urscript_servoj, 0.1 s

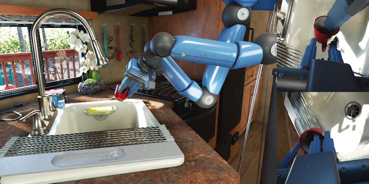R joints 47 12 128 29 -99 44, 478 -487 127, 73 -8 -68, -67 -28 -69, 8. L joints -50 65 34 28 -66 -88, 518 -443 146, 3 -69 -73, -71 49 -50, 28. Torso joints 655. Camera 1082 91 339, -74 -62 -25, -64 77 -2
servoj([0.8206, 0.2062, 2.2276, 0.5017, -1.7248, 0.7715]) # right
rq_move(232) # right
servoj([-0.8641, 1.1399, 0.6014, 0.4843, -1.1465, -1.5361]) # left
rq_move(178) # left
set_torso([0.655])

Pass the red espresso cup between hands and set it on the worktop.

servoj([0.8211, 0.2057, 2.2286, 0.5027, -1.7244, 0.7717]) # right
rq_move(255) # right
servoj([-0.8640, 1.1389, 0.6038, 0.4839, -1.1477, -1.5354]) # left
rq_move(254) # left
